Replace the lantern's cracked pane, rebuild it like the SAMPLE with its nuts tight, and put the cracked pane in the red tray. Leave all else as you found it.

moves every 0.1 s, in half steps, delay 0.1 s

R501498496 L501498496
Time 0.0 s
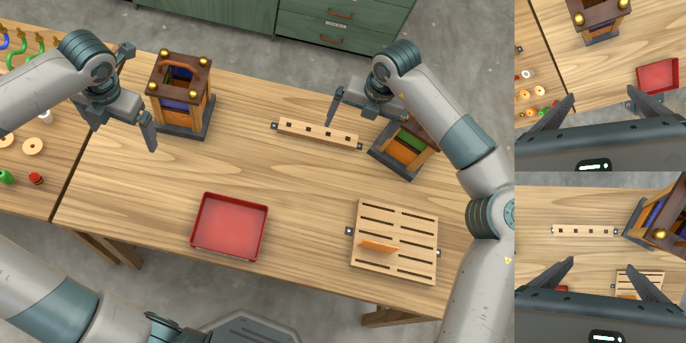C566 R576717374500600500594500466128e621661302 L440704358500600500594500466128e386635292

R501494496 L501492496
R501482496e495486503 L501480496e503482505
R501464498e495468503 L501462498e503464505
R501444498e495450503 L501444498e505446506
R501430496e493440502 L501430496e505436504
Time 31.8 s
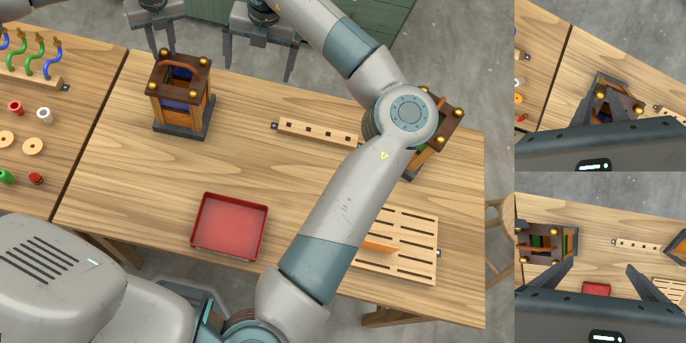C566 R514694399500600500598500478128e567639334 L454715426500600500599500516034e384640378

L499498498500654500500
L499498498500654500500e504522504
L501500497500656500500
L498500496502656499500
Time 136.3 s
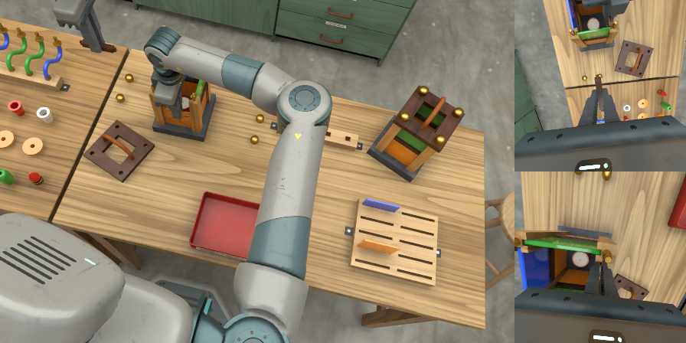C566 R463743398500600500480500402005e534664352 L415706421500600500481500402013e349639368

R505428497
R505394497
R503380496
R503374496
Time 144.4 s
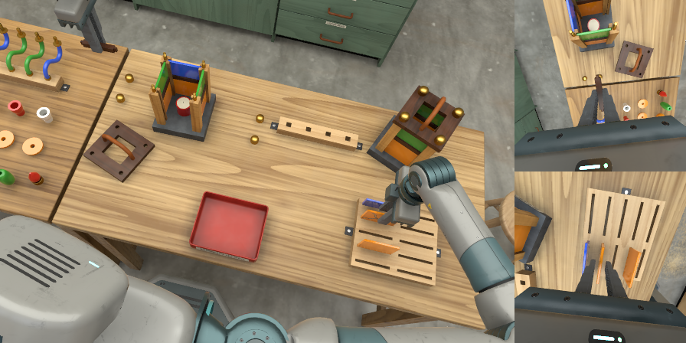C566 R601746329500600500478500402024e617667246 L416706421500600500481500402013e349639368

R481438413
R478458399498502501500
R478488408
R483510430
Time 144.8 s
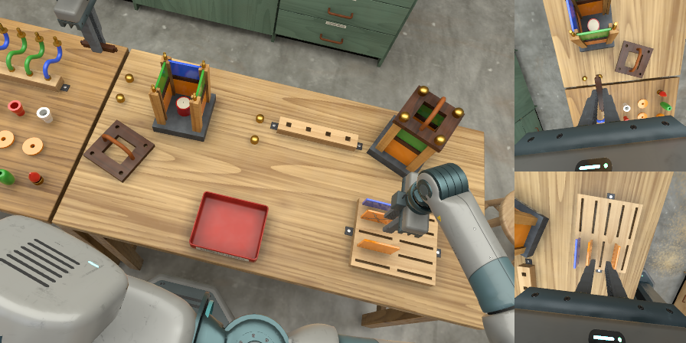C566 R598735319500600501478501403024e616666235 L416706421500600500481500402013e349639368

R487518457
R494512479500500500500
hold
hold
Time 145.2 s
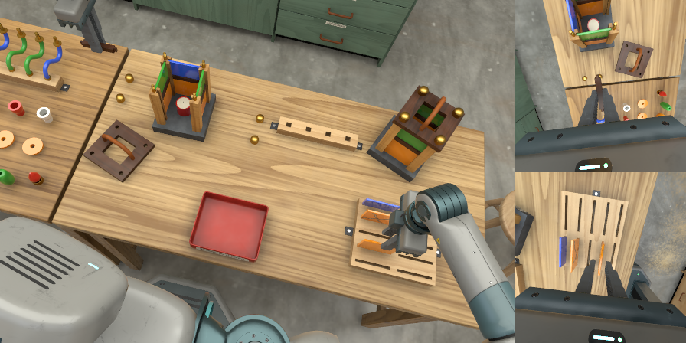C566 R596737310500600500477500403024e615667227 L416706421500600500481500402013e349639368

hold
hold
R497524499
R498548496
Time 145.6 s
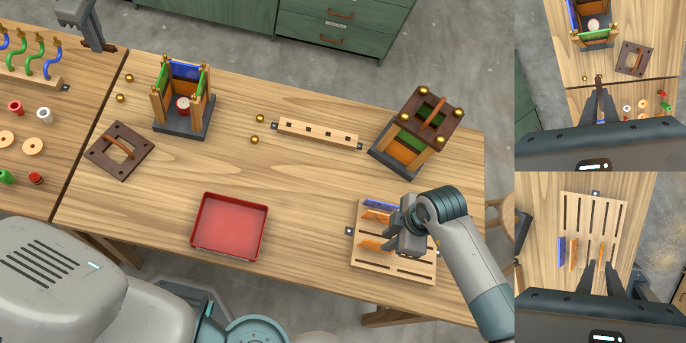C566 R596737310500600500477500403024e615667226 L416706421500600500481500402013e349639368

R498564496
R498564496
R498546496
hold
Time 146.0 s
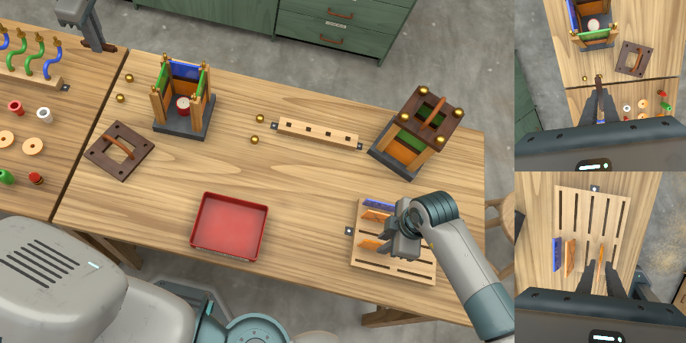C566 R596747310500600500477500403024e615667227 L416706421500600500481500402013e349639368

hold
hold
hold
R499498498500500500476
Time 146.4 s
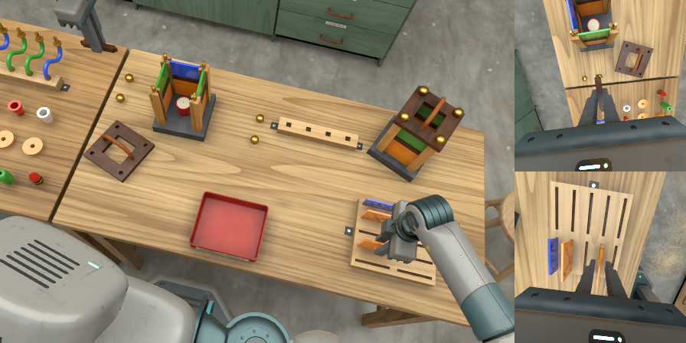C566 R596749309500600500477500403024e615668227 L416706421500600500481500402013e349639368

hold
hold
hold
hold
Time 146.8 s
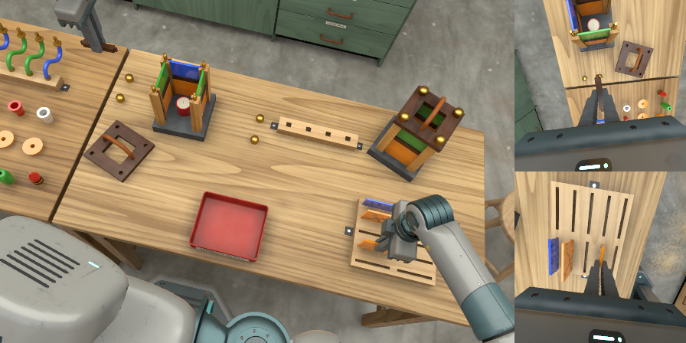C566 R597749310500600501477501403005e615668227 L416706421500600500481500402013e349639368

hold
R496462497
R491426500
R470404515
R441402534
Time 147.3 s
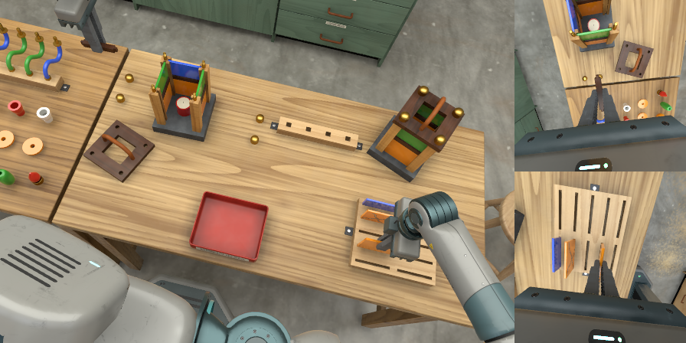C566 R596743310500600500477500403005e615667227 L416706421500600500481500402013e349639368

R407414560
R384424577e513476632 Le504502503
R369430586500498500500
R364432589
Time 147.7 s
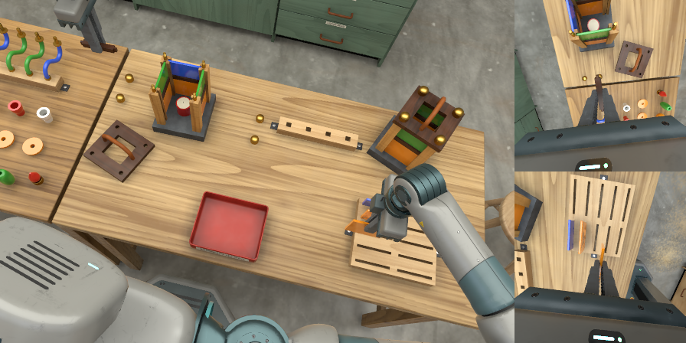C566 R582730319500600500477500403005e617666238 L416706421500600500481500402013e349639368

R359432589500498500500
R356434588
R357434590e460452682
R357434590e448450676
